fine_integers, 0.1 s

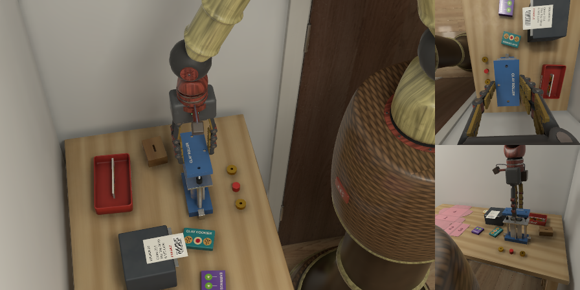R 490 -178 181, -1 0 -100, 99 -14 -1, 57. Camera 749 713 1359, -21 -59 -78, -95 32 0
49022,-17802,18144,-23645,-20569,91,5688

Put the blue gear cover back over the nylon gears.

49182,-17637,17595,-23645,-20548,-37,4525
